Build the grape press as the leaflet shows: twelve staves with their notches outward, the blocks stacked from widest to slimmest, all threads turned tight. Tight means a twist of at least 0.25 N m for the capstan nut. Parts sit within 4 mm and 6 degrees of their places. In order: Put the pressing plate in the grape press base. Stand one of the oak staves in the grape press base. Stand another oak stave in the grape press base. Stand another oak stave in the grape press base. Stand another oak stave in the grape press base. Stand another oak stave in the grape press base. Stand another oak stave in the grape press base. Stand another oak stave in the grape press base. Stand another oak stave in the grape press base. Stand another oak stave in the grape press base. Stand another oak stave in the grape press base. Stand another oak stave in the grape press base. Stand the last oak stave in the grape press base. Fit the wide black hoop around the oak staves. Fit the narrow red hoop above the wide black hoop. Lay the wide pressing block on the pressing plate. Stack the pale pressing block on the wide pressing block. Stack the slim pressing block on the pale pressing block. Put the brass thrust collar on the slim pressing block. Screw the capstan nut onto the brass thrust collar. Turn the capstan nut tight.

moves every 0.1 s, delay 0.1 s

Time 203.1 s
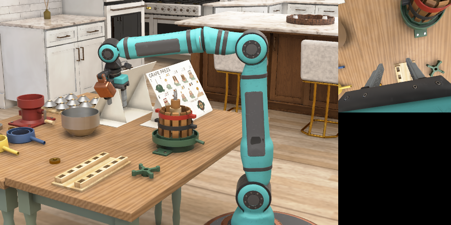C516 R440647781507599514589500455061

R432522473498495502500
R432522472498495502500
R433522473498495502500
R433524473498496501500
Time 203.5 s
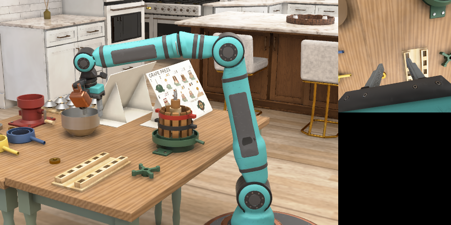C516 R419654772506599513591500459061

R435528474498496501500
R438534474498496501500
R444541477498496501500
R455547482
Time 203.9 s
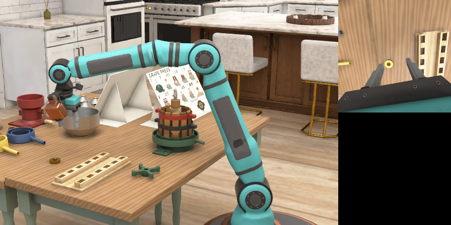C516 R396664763505599511593499464061

R468549487499498501500
R481545493
R491537496
R497525499
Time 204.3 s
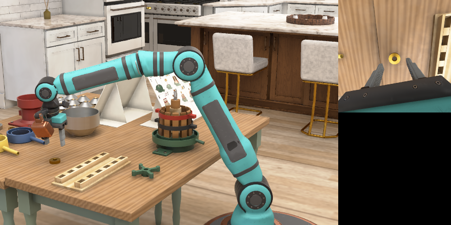C516 R385681758504599510594499466061

R500516500
R501507500
R501502500
hold
